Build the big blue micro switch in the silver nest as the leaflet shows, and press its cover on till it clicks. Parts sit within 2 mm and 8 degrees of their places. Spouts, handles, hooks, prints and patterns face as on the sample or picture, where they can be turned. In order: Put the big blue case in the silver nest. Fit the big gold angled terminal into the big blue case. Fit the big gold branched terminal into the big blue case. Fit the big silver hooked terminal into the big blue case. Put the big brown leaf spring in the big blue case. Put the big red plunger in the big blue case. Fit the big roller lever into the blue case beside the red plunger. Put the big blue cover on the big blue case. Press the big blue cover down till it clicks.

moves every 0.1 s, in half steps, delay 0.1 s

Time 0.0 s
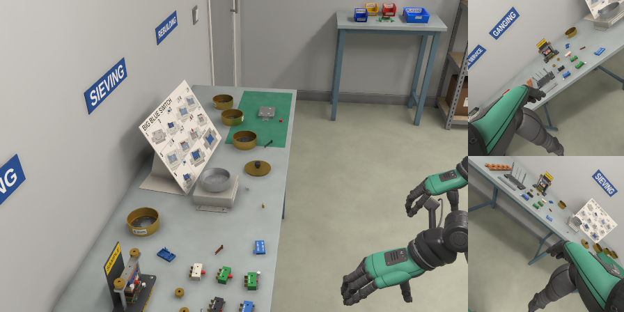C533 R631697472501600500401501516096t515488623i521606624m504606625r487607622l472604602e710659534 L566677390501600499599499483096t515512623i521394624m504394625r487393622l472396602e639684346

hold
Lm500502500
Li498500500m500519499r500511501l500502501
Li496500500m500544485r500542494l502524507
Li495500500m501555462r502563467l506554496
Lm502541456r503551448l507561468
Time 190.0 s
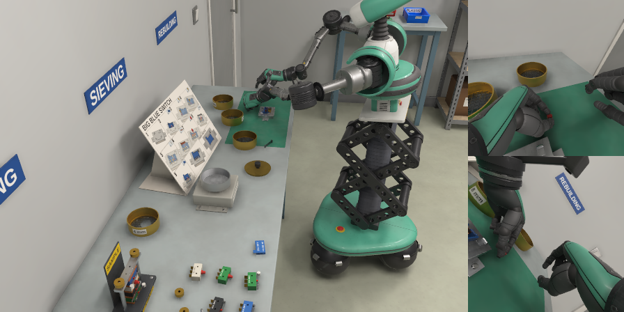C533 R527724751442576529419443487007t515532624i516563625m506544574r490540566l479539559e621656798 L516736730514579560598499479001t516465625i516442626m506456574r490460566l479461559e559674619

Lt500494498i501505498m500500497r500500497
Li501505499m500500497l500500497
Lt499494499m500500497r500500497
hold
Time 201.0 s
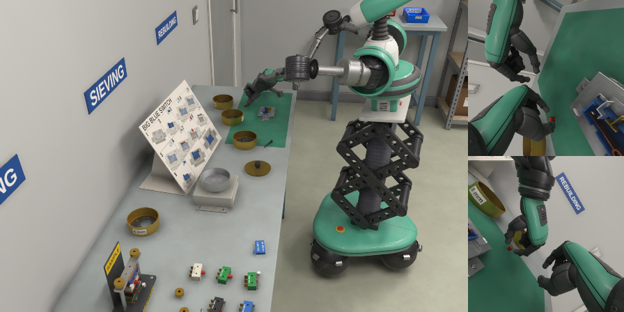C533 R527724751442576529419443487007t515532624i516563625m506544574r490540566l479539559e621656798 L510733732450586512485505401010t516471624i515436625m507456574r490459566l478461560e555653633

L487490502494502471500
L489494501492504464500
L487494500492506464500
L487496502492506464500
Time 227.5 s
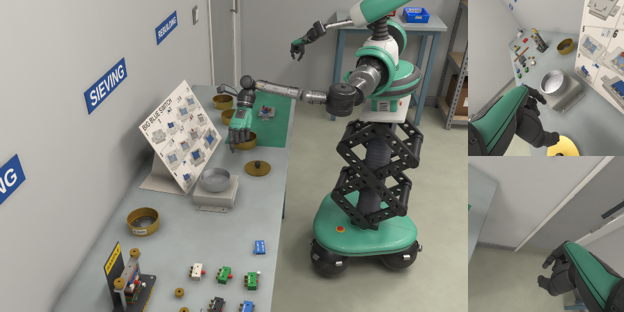C533 R580708814496599514425488565007t515532624i516563625m506544574r490540566l479539559e683659819 L496704582500600500528499596043t515493625i515414625m506457574r490460566l478460559e586662585

hold
L500498500
hold
hold
B500506504
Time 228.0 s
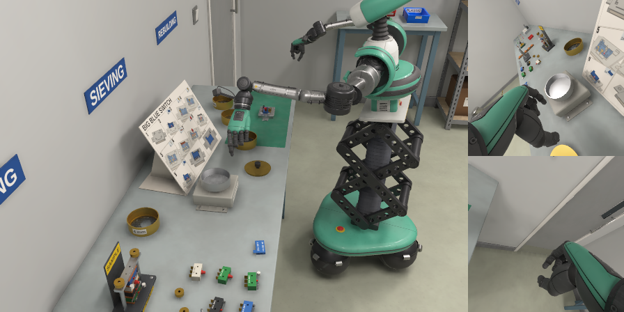C533 R580708814496599513425488565007t515532624i516563625m506544574r490540566l479539559e683659819 L495703577500600500523500597043t515493625i515414625m506457574r490460566l478460559e585662585

B501516512
B501528521
B501539528
B500547534
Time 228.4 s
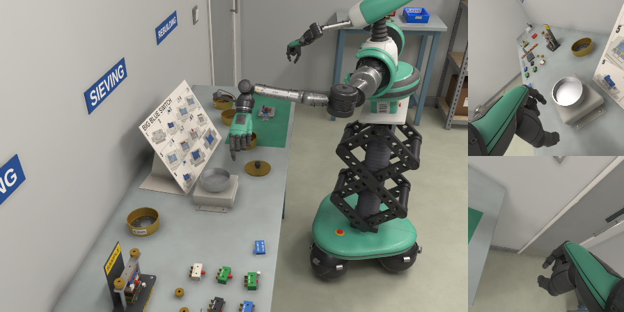C533 R572709805495599513422488562007t515532624i516563625m506544574r490540566l479539559e676659814 L497702565500600499519501598043t515493625i515414625m506457574r490460566l478460559e586662578

L498504493500500500500 B500553539
B500555541
B500556541
B500553539
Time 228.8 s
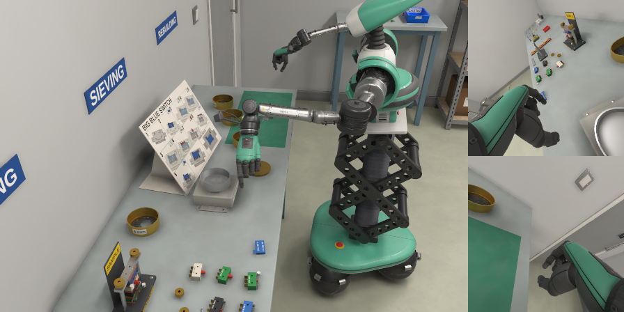C533 R551708773494599513416488553007t515532624i516563625m506544574r490540566l479539559e654659796 L503703526500600499508501600043t515493625i515414625m506457574r490460566l478460559e590662551

B500548536
B501541530
B501532523
B500520515
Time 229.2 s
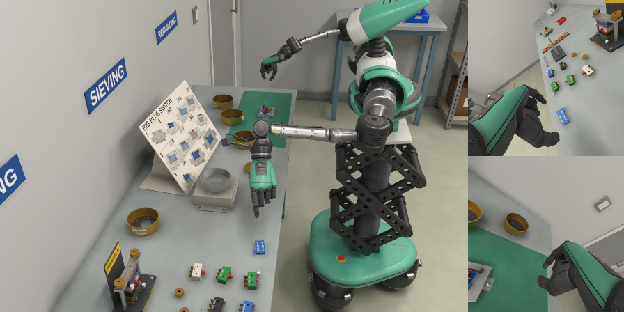C533 R535708743493599513411488544007t515532624i516563625m506544574r490540566l479539559e635659776 L512704493500600500498500600043t515493625i515414625m506457574r490460566l478460559e597662526

B500508507
hold
hold
hold
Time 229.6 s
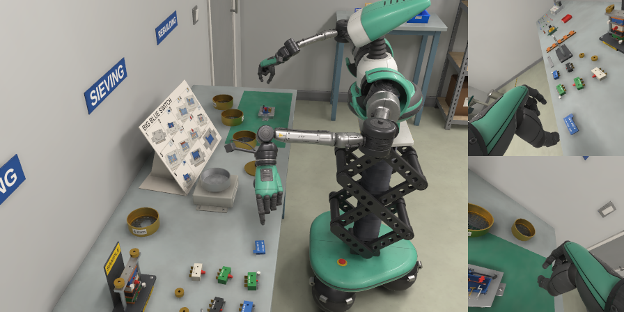C533 R533708739493599512410488543007t515532624i516563625m506544574r490540566l479539559e630659770 L515703488500600499497501600043t515493625i515414625m506457574r490460566l478460559e599662519

hold
hold
hold
hold
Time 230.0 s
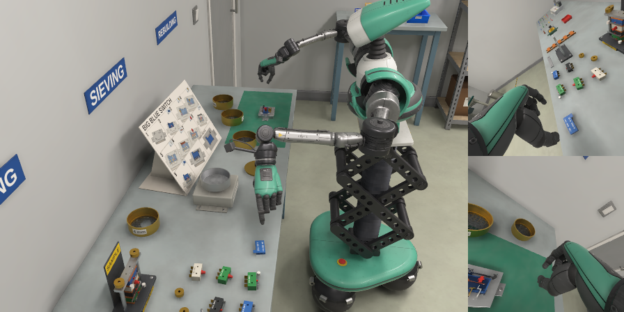C533 R533708738493599512410488543007t515532624i516563625m506544574r490540566l479539559e630659771 L514703487500600499496501600043t515493625i515414625m506457574r490460566l478460559e599662519

hold
L500500500
hold
L500510500
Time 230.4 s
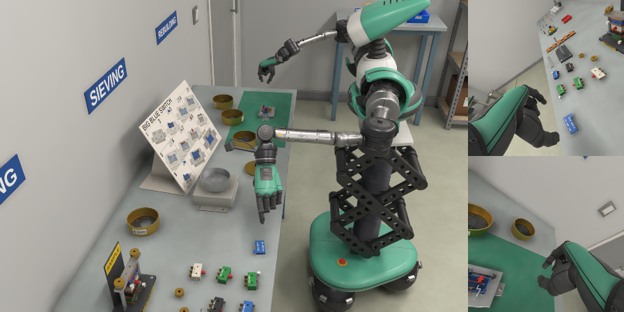C533 R533709739493599512410488543007t515532624i516563625m506544574r490540566l479539559e630659770 L514703488500600499496501600043t515493625i515414625m506457574r490460566l478460559e599662519

L500528503
L500554506
L501578508
L501582508500502500500
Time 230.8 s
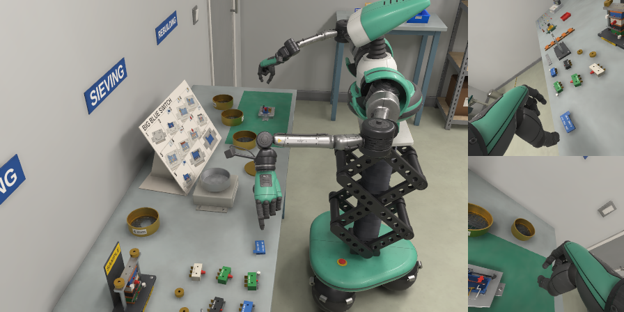C533 R533708739493599512410488543007t515532624i516563625m506544574r490540566l479539559e630659770 L514711488500600499496501600043t515493625i515414625m506457574r490460566l478460559e599663519

L500568506
L500544503
hold
hold
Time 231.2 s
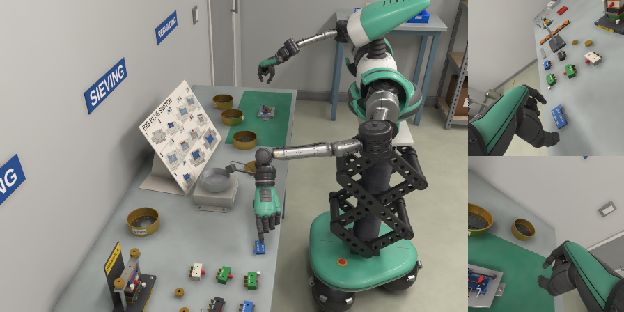C533 R533708739493599512410488543007t515532624i516563625m506544574r490540566l479539559e630659770 L514724489500600499497501600043t515493625i515414625m506457574r490460566l478460559e599664520

L502498501
hold
L500506497
L499516492
L500532487
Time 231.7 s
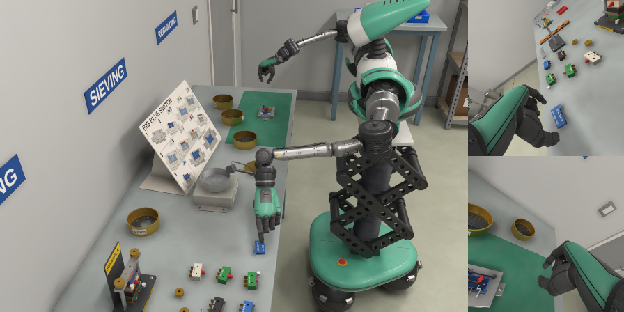C533 R533708739493599512410488543007t515532624i516563625m506544574r490540566l479539559e630659770 L514724489500600499497501600043t515493625i515414625m506457574r490460566l478460559e599664520

L500546484
L502550489501500498500
L500542494
L501528498
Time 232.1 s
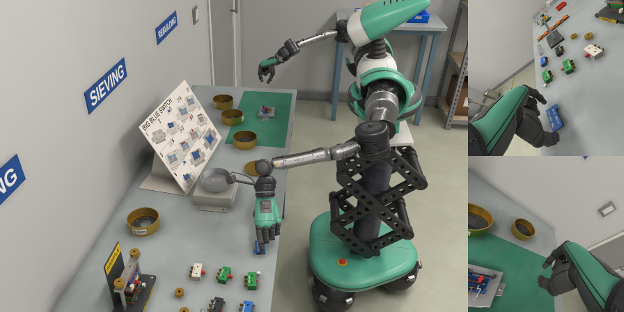C533 R533708739493599512410488543007t515532624i516563625m506544574r490540566l479539559e630659770 L514733487500600499497501600043t515493625i515414625m506457574r490460566l478460559e597665520

L500516500
L502510501
hold
hold
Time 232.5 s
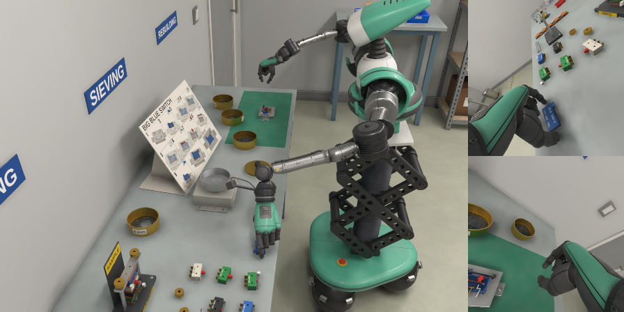C533 R533708739493599512410488543007t515532624i516563625m506544574r490540566l479539559e630659770 L514736486500600500497500600042t515492625i515414625m506457574r490460566l478460559e596666521

hold
L497506500
L496506499t500498500i500503500
Lt500496500i500505500
L497506500i500505500
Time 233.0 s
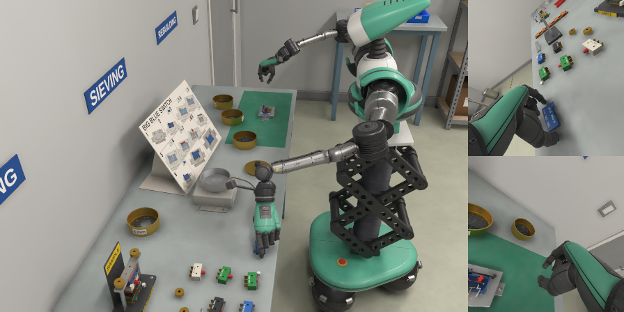C533 R533709739493599512410488543007t515532624i516563625m506544574r490540566l479539559e630659770 L514736486500600500497500600042t514492624i515414625m506457574r490460566l478460559e595666521

Li500505500
Li500505500
Lt502496500i500505500
Li500505500
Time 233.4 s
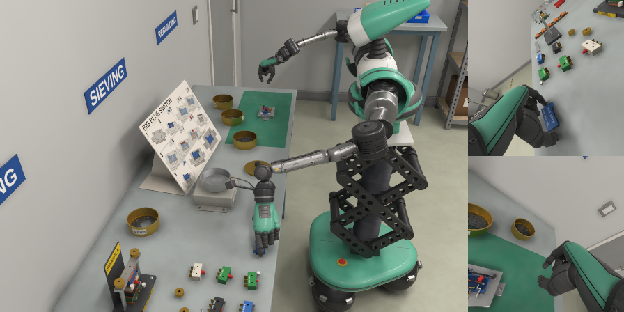C533 R533708739493599512410488543007t515532624i516563625m506544574r490540566l479539559e630659770 L513736487500600500497500600039t513492624i515419625m506457574r490460566l478460559e595666521

Li500505500
Lt501495500i500505500
Li500505500
Lt501495500i500505500
Lt501495500i500505500
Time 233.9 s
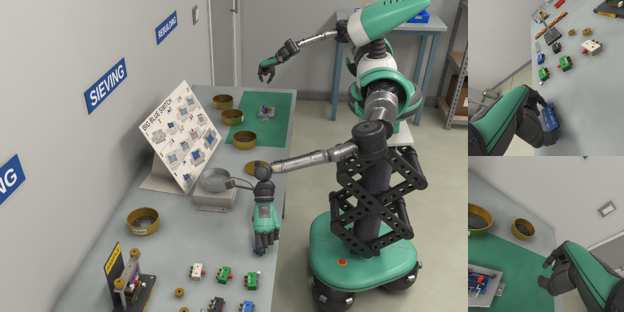C533 R533708739493599512410488543007t515532624i516563625m506544574r490540566l479539559e630659770 L513736487500600500497500600036t514490624i514422625m506457574r490460566l478460559e595666521

L501506498500500500500t501495500i501506500
Lt501494500i501506500
Lt501499500i501503500
L500506500t501495500i501505499r500500499
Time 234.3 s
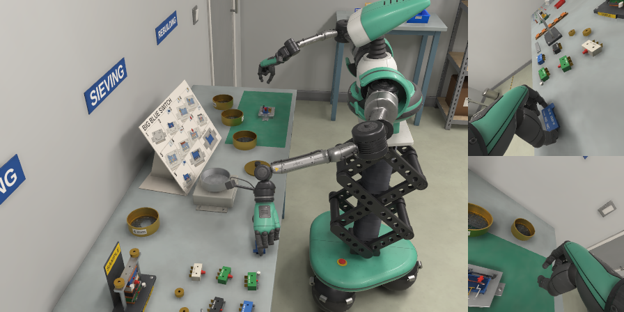C533 R533708739493599512410488543007t515532624i516563625m506544574r490540566l479539559e630659770 L513736486500600499497501600033t514488624i515424626m506457574r490460566l478460559e595666521

Lt501491499i501510498m500500497r500500497l501500498
Lt501489499i501511498
Lt501488499m500500497r500500497l501500497
L500502500i501510499m500500497r500500497
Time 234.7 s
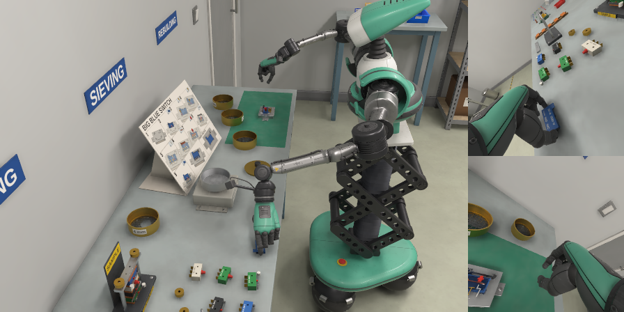C533 R533708739493599512410488543007t515532624i516563625m506544574r490540566l479539559e630659770 L513736486500600500497500600032t514488624i515425625m506457571r490460564l479460558e595666521

L500496500m500500497r500500497l500500498
L500490500m500500497r500500497l500500498
L500482500
L500474500i501511498m500500497r500500497l500499498
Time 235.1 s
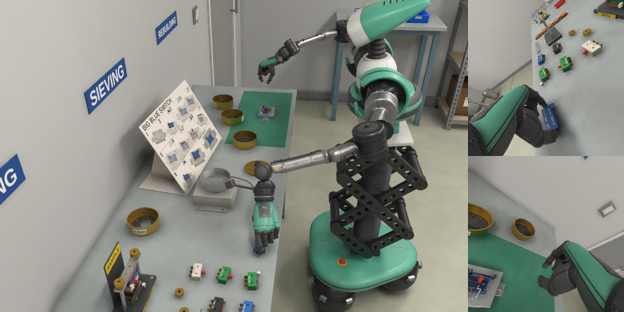C533 R533708739493599512410488543007t515532624i516563625m506544574r490540566l479539559e630659770 L513735486500600500497500600032t514487624i515425625m506457568r490460560l479460555e595666521

L500468500
L500466500m500500497r500499498l500499498
L500468500
L500478500
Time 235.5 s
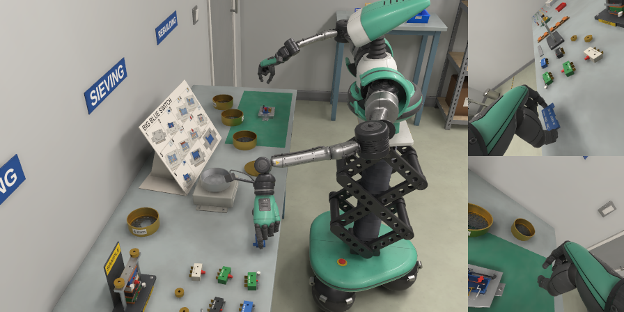C533 R533708739493599512410488543007t515532624i516563625m506544574r490540566l479539559e630659770 L513728487500600500497500600032t514487624i514425625m506457564r491460558l479459553e597665520

Lm500499499r499499499l500499499
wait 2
Lm500499499r500499499l500500499
L499498502
L500492513
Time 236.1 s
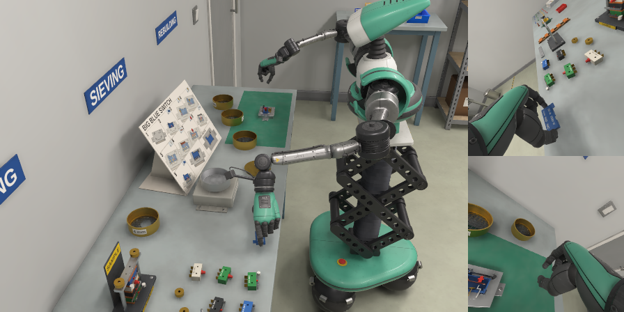C533 R533708739493599512410488543007t515532624i516563625m506544574r490540566l479539559e630659770 L513727487500600500497500600032t514487624i514425625m506455563r490458556l478458551e597665520

L498484527
L498482548
L497482568
L496482591500502500500
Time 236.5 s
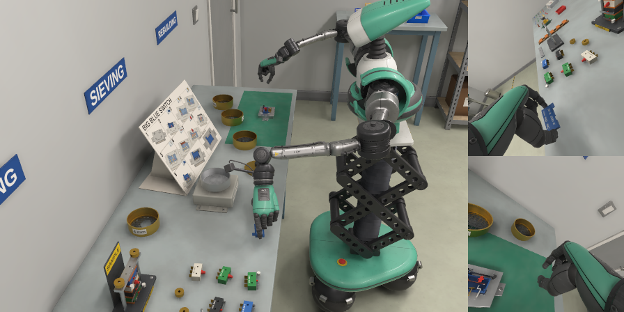C533 R533708739493599512410488543007t515532624i516563625m506544574r490540566l479539559e630659770 L513724494500600500497500600032t514487624i514425625m506455562r490458556l478458551e597665520

L494482605
L493484613500504500500e479488506
L493488613501504498500
L493486613503504500500
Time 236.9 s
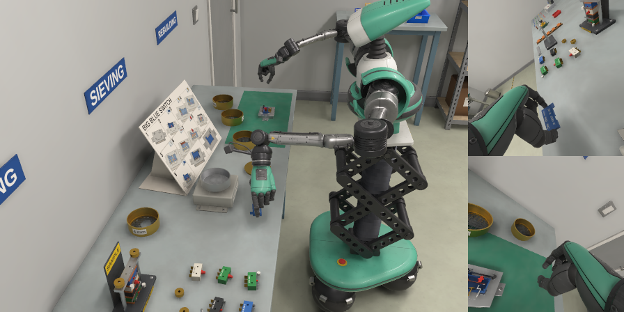C533 R533708739493599512410488543007t515532624i516563625m506544574r490540566l479539559e630659770 L512720515500600499499501600032t514487624i514425625m506455562r490458556l478458551e595664521

L495490614
L495488614501504498500
L495488614501504498500e450486528
L493490613501504498500e449482532
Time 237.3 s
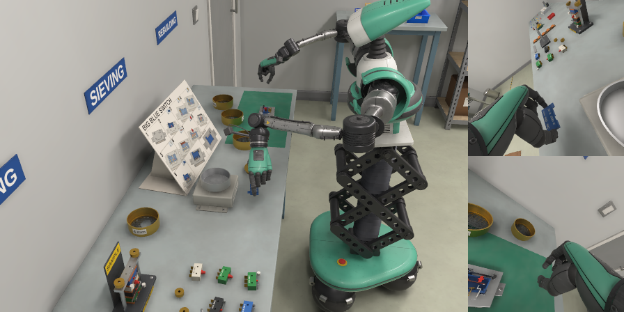C533 R533708739493599512410488543007t515532624i516563625m506544574r490540566l479539559e630659770 L511718539500600499502501600032t515487624i514425625m506455562r490458556l478458551e587662525

L493490613503504500500e447484537
L493490613503504500500
L496490612501504498500
L495490614501504498500
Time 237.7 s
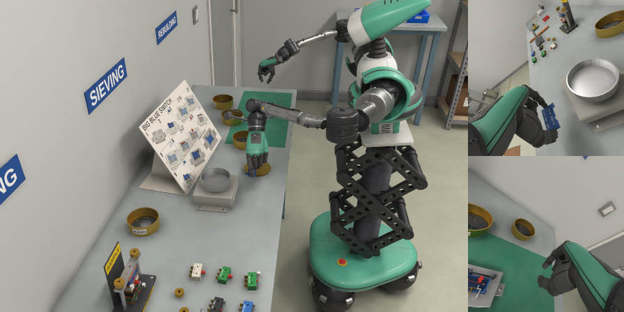C533 R533708739493599512410488543007t515532624i516563625m506544574r490540566l479539559e630659770 L509715562500600500505500600032t515487624i514425625m506455562r490458556l478458551e576659532

L495492614501504498500e445482558
L493492613502506501500e447462568
L494490611e451448579
L493486613501504498500e456442588
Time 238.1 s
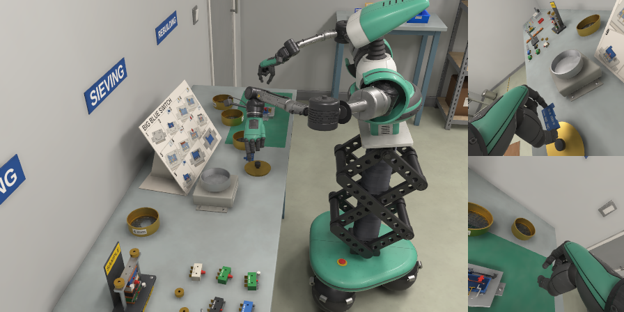C533 R533709739493599512410488543007t515532624i516563625m506544574r490540566l479539559e630660771 L508714586500600500508500600032t515487624i514425625m506455562r490458556l478458551e564655545

L497492611501504498500e459452597
L494492611500504500500e467474590
L493490613502504501500e472478594
L494496611501506498500e476486598
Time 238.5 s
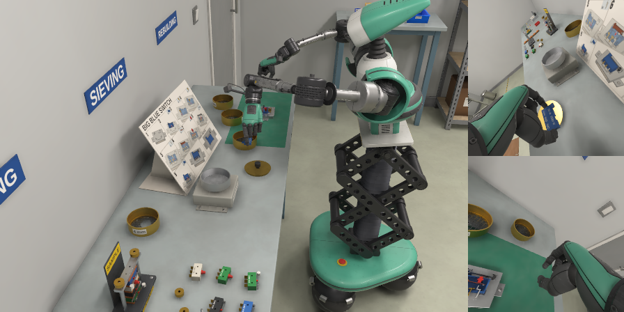C533 R533708739493599512410488543007t515532624i516563625m506544574r490540566l479539559e630659770 L507712609500600499511501599032t515487624i514425625m506455562r490458556l478458551e556645565

L493490613e483494599
L496492612500504500500e490496604
L496492610502506501500e498494604
L493492597e506498592
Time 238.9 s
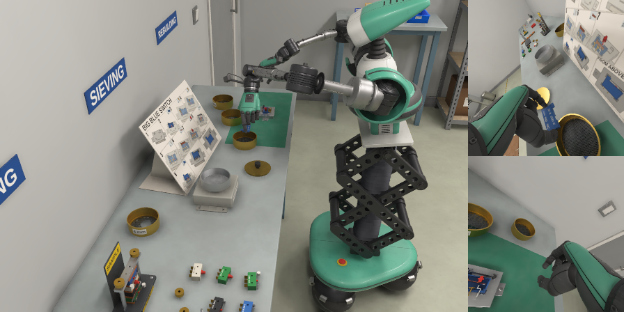C533 R533709739493599512410488543007t515532624i516563625m506544574r490540566l479539559e630659770 L506710633500600499514501599032t515487624i514425625m506455562r490458556l478458551e552644586

L496494581502504501500
L498496561
L498498543
L497498521
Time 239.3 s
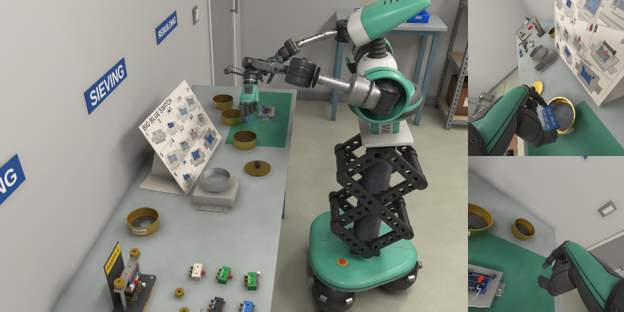C533 R533709739493599512410488543007t515532624i516563625m506544574r490540566l479539559e630659770 L505709649500600500516500599032t515487624i514425625m506455562r490458556l478458551e554645604

hold
hold
hold
B500498500
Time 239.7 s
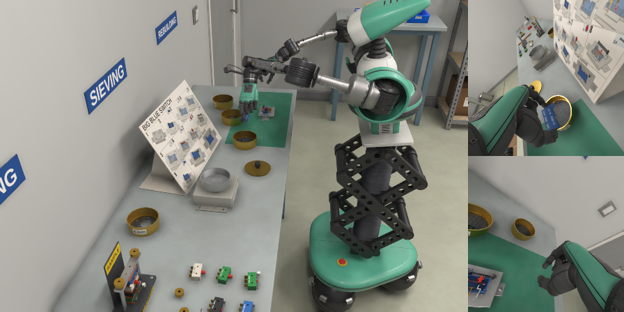C533 R533708739493599512410488543007t515532624i516563625m506544574r490540566l479539559e630659770 L505709651500600500516500599032t515487624i514425625m506455562r490458556l478458551e554646606

B498493500
B496485500
Lt500489499r500499500 B494477501
B492469501
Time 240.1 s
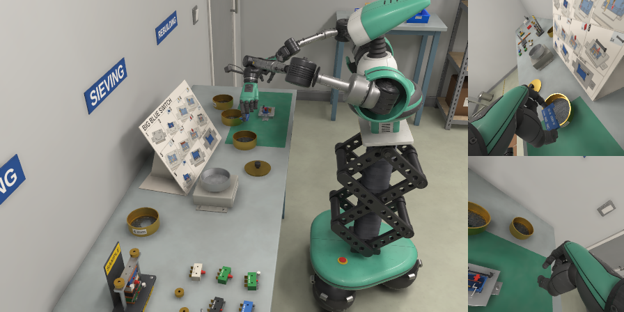C533 R534708742493599512410488543007t515532624i516563625m506544574r490540566l479539559e631659773 L506709654500600500516500599032t514487624i514425625m506455562r490458556l478458551e555646609

B490463501
B489458500
B488455501
B487452501
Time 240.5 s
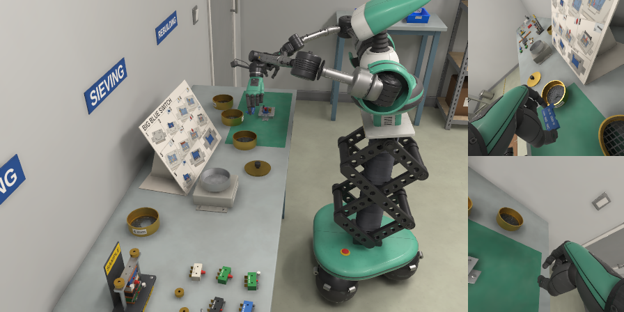C533 R541708757493599512410488542007t515532624i516563625m506544574r490540566l479539559e637659787 L513709669500600500516500599032t514487624i514425625m506455562r490457556l478458551e561646623

B487450501
B487450501
B487452501
L500500500 B488455501
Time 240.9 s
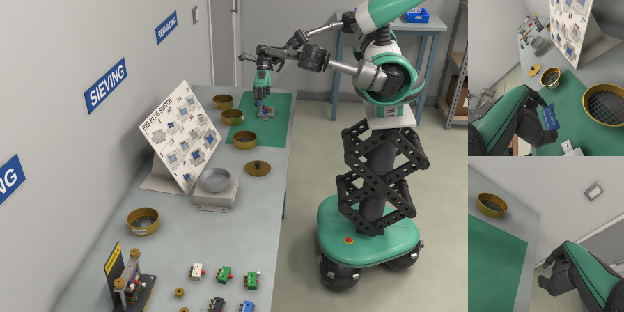C533 R549709777493599512410488542007t515532624i516563625m506544574r490540566l479539559e645659806 L522709688500600500516500599032t514487624i514425625m506455562r490457556l478458551e570646642

B489459500
B490464500
B492470501
B494477501
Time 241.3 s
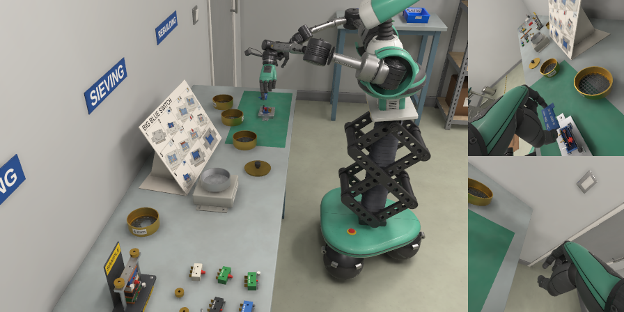C533 R556709793492599512410488542007t515532624i516563625m506544574r490540566l479539559e653659823 L529709704500600500516500599032t514487624i514425625m506455562r490457556l478458551e577646658

B496485500
hold
hold
hold
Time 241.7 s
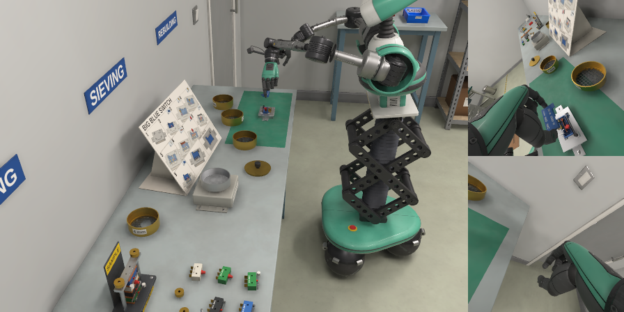C533 R558709798492599512410488542007t515532624i516563625m506544574r490540566l479539559e655659830 L531709709500600500515500599032t514487624i514425625m506455562r490457556l478458551e580646665

hold
hold
hold
R498506480505502504500 L505510504
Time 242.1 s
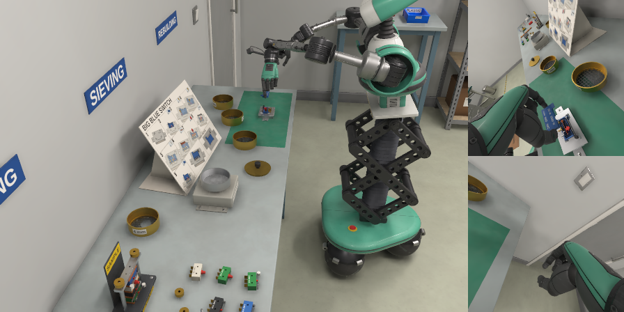C533 R558709797493599512410488542007t515532624i516563625m506544574r490540566l479539559e655659829 L531709709500600500515500599032t514487624i514425625m506455562r490457556l478458551e580646664

R494514452512502508500 L507526504500502500500
R489526424518504513500 L509548505
R486534406523506517500 L509562508500502500500
R485538398527506518500e374492450 L508558507500502500500
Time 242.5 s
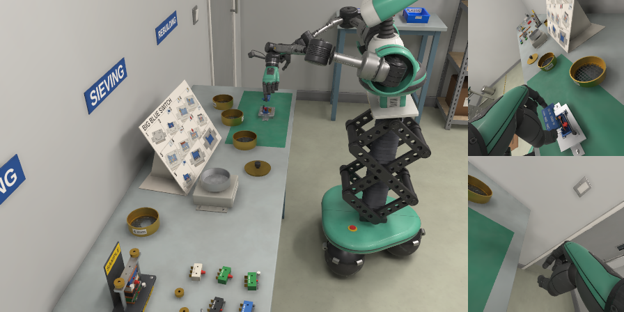C533 R556712787486597521412478543007t515532624i516563625m506544574r490540566l479539559e647658828 L532716710500600500516500599032t514487624i514425625m506455562r490457556l478458551e580649665

R485538395527506518500e363498427 L503542503
R485538398527506518500e365510408 L501522498
R486538396525506517500e376524396
R486538396525506517500e389534384
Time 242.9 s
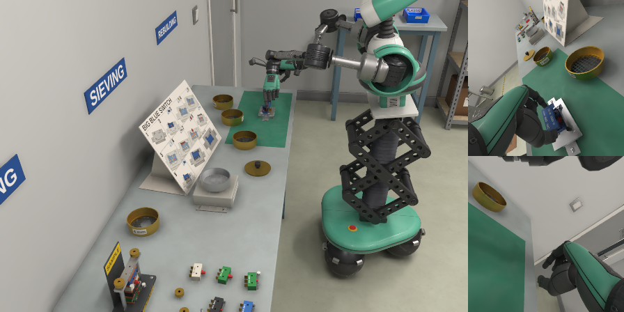C533 R553720766476588540418459540007t515532624i516563625m506544574r490540566l479539559e620658814 L533724710500600500517500599032t514487624i514425625m506455562r490457556l478458551e579653666

R487538399527506515500e407540378
R488530416522504514500e433532390
R492522438515502510500e454500406
R498510469e476482442
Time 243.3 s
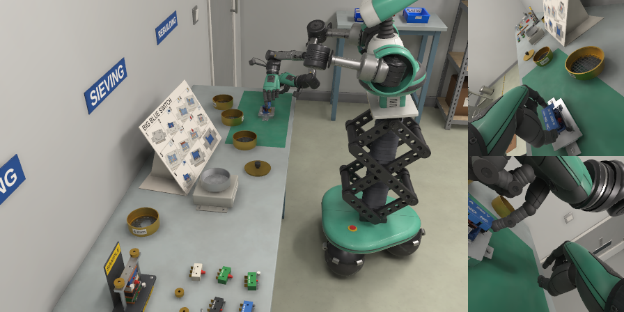C533 R549727748469577555425444535007t515532624i516563625m506544574r490540566l479539559e600665790 L533724710500600500517500599032t514487624i514425625m506455562r490457556l478458551e579653666

R499500489503500503500 L502498501
R500500500
hold
hold
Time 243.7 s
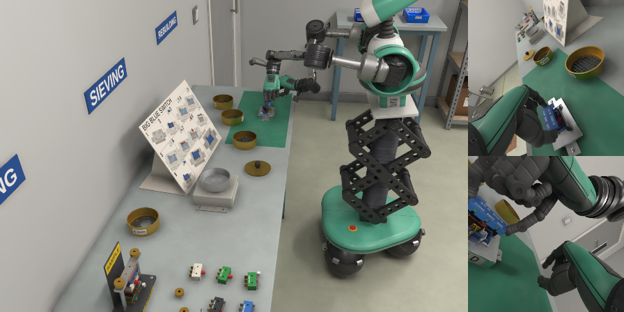C533 R549727746468575557426442534007t515532624i516563625m506544574r490540566l479539559e597663782 L533724710500600500517500599032t514487624i514425625m506455562r490457556l478458551e579653666

hold
L499504502499498502500
L495508503
L496512502e498518506
L499508502499500502500e497518500
